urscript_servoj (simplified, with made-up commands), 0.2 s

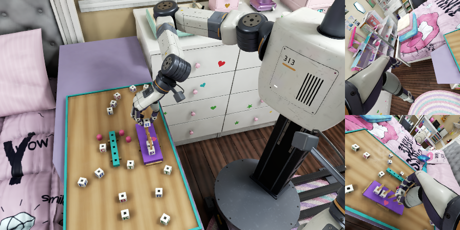R joints 69 75 -78 135 42 -85 86, 454 -313 885, 1 -2 -100, 92 -40 2, 17, tips 15 31 124, 21 63 125, 4 63 126, -13 58 122, -28 60 109. L joints 85 50 -54 105 65 -98 45, 575 244 1093, 0 0 -100, -100 0 0, 96, tips 15 12 123, 21 -106 124, 4 -106 125, -13 -107 122, -28 -104 102. Torso joints 627. Base. Camera 779 212 1546, -45 -53 -72, -77 64 1
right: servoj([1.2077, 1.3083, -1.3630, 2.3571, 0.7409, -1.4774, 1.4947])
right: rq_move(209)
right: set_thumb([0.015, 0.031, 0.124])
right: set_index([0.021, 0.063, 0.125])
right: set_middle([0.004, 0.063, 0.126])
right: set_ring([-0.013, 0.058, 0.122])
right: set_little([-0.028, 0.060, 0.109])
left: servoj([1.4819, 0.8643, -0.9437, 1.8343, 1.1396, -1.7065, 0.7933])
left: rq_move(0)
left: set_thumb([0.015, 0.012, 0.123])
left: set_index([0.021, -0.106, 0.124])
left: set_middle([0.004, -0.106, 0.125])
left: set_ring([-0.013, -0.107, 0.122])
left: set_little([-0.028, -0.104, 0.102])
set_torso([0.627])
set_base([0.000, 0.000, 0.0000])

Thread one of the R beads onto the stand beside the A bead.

right: servoj([1.1910, 1.3059, -1.3759, 2.3518, 0.7158, -1.4621, 1.5049])
right: rq_move(247)
right: set_thumb([0.016, 0.042, 0.121])
right: set_index([0.020, 0.056, 0.123])
right: set_middle([0.005, 0.059, 0.124])
left: servoj([1.4792, 0.8653, -0.9444, 1.8355, 1.1384, -1.7042, 0.7938])
set_torso([0.628])
